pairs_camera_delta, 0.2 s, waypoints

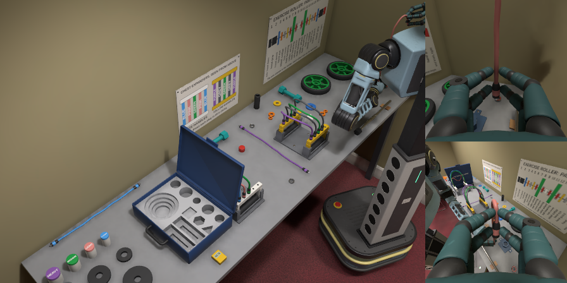R 922 -574 1978, -90 39 18, -15 -67 73, 2, tips 19 -8 132, 19 10 131, -19 12 131, -19 -12 131. L 850 -330 2161, 46 -64 61, 89 31 -35, 8, tips 19 12 131, 19 -12 131, -19 -14 132, -19 14 132. Base. Camera 1447, 0 -73 -68

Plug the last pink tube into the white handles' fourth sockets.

R: position x=+0 y=+0 z=+0 grip=-2 thumb thumb_x=+0 thumb_y=+28 thumb_z=-19 index index_x=+0 index_y=-39 index_z=-29 middle middle_x=+0 middle_y=-38 middle_z=-27 ring ring_x=+0 ring_y=+37 ring_z=-26 | L: position x=+0 y=+0 z=+0 grip=-8 thumb thumb_x=+0 thumb_y=-5 thumb_z=+0 index index_x=+0 index_y=+5 index_z=+0 middle middle_x=+0 middle_y=+0 middle_z=-1 ring ring_x=+0 ring_y=+0 ring_z=+0 | base forward=+0 left=+0 turn_left=+0.0
